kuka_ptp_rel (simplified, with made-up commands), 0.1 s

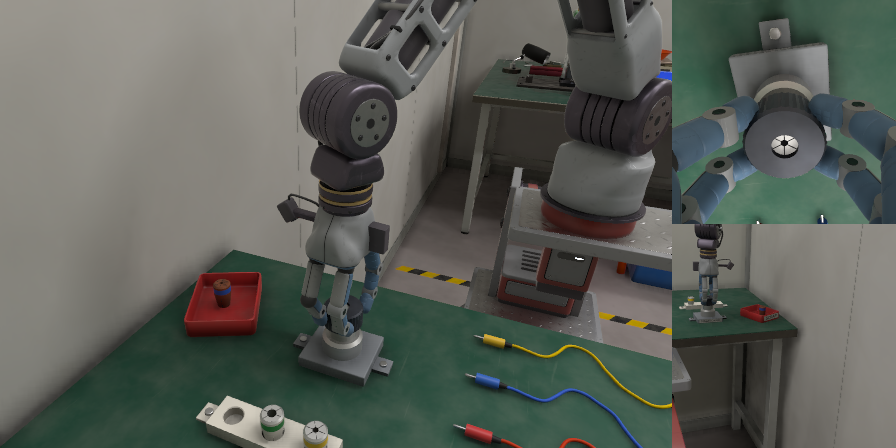R joints 34 35 103 0 42 152, 768 -313 838, 0 0 -100, -99 12 0, 29, tips 18 -22 145, 18 23 145, -18 24 146, -18 -23 146. Torso joints 336. Base. Camera 1200 -150 1213, -82 -33 -48, -38 93 1

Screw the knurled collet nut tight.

GRIP(13.7)
SET_thumb({thumb_x -0.6, thumb_y -7.4, thumb_z 5.0})
SET_index({index_x -0.5, index_y 10.4, index_z 9.0})
SET_middle({middle_x -0.5, middle_y 10.4, middle_z 9.0})
SET_ring({ring_x -0.5, ring_y -10.0, ring_z 9.5})
